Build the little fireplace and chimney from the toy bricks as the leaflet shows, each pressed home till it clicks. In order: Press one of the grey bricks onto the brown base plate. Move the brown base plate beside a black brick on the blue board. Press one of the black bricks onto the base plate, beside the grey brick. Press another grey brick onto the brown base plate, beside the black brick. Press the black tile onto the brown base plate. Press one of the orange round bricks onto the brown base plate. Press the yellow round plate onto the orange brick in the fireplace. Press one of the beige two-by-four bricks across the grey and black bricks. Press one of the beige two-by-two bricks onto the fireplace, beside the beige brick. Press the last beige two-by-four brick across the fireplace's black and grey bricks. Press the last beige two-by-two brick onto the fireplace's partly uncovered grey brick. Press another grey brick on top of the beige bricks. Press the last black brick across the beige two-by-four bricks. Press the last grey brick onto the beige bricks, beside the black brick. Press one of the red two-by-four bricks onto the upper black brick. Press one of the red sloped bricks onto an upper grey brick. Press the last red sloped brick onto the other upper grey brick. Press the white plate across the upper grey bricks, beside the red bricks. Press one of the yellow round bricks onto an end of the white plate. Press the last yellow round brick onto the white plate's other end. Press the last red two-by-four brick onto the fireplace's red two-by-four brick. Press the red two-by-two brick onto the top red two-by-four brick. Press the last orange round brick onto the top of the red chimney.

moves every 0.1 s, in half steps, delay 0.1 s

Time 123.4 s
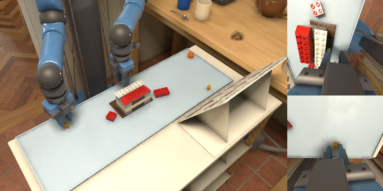C548 R432690390500600500437500423025e416630469 L483682435500600501438500578029e496626513

L510500489
L510498489
L508500490
L506500494
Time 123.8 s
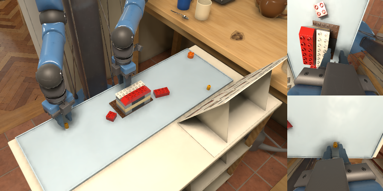C548 R432690391500600500437500423025e416630469 L485683432500600500438500578029e496625511

L504500495
hold
L500498500
L498496504
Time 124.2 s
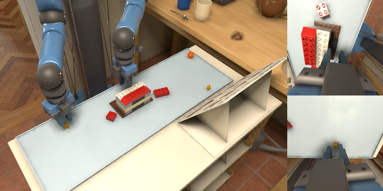C548 R432690390500600500437500423025e416630469 L486683431500600501438499578029e496625511

L494492506
L496480505
L500468500500500500471
L512472485
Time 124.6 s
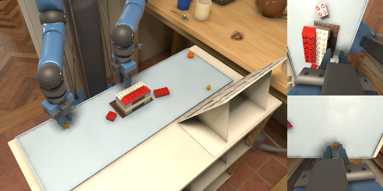C548 R432690390500600500437500423025e416630469 L485680432500600500438500578029e496625511

L521482473
R500500500 L525492468
L526500470
L518504480
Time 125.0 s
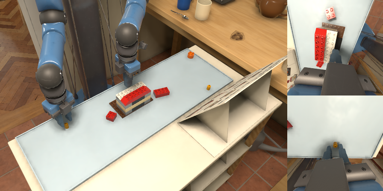C548 R432690391500600500437500423025e416630469 L490676426500600500438500578000e497624507

L510504489
L505502497
hold
hold
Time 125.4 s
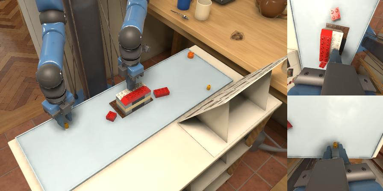C548 R432690391500600500437500423025e416630469 L492677424500600500438500578000e498623504

hold
hold
L499504498
L501508497
L501510497
